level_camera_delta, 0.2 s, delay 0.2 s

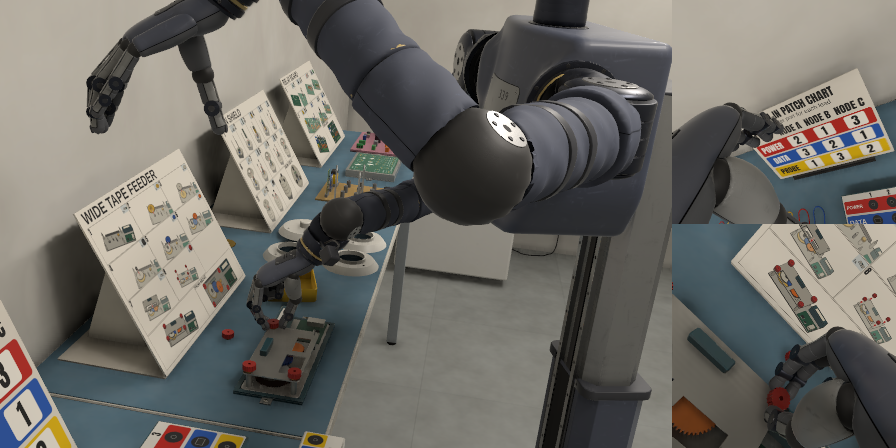R -62 650 1239, 0 100 1, -100 0 -2, 13, tips 16 33 123, 24 62 125, 6 61 124, -10 40 61, -21 39 56. L -167 196 801, 0 100 0, 99 0 10, 96, tips 15 12 123, 21 -106 124, 4 -106 125, -13 -107 122, -28 -104 102. Base. Camera 699, 3 35 94, 100 -7 0

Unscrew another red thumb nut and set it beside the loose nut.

R500500500499402499487t501521491i498489496m500491496r500501495l500501497 L499500500500500500500
